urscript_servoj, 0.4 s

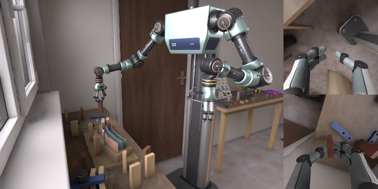R joints 9 42 66 42 -81 -29, 428 -561 925, 0 0 -100, 97 23 0, 11, tips 0 -15 145, 12 13 146, -12 13 147. L joints -19 27 131 27 -108 60, 305 297 1018, 0 0 -100, -75 -66 0, 23, tips 0 21 145, 12 -19 146, -12 -19 146. Torso joints 911. Base. Camera 1003 713 1320, -60 -76 -25, -79 62 -1
servoj([0.1557, 0.7399, 1.1501, 0.7366, -1.4095, -0.5111]) # right
rq_move(232) # right
set_thumb([0.000, -0.015, 0.145]) # right
set_index([0.012, 0.013, 0.146]) # right
set_middle([-0.012, 0.013, 0.147]) # right
servoj([-0.3250, 0.4666, 2.2818, 0.4703, -1.8873, 1.0388]) # left
rq_move(208) # left
set_thumb([0.000, 0.021, 0.145]) # left
set_index([0.012, -0.019, 0.146]) # left
set_middle([-0.012, -0.019, 0.146]) # left
set_torso([0.911])
set_base([0.000, 0.000, 0.0000])

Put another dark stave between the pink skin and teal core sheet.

servoj([0.2143, 0.5588, 1.4012, 0.5411, -1.6312, -0.1804]) # right
rq_move(255) # right
set_thumb([0.000, 0.002, 0.137]) # right
set_index([0.012, 0.001, 0.141]) # right
set_middle([-0.012, -0.001, 0.141]) # right
rq_move(206) # left
set_thumb([0.000, 0.022, 0.145]) # left
set_base([0.000, 0.000, -0.0002])
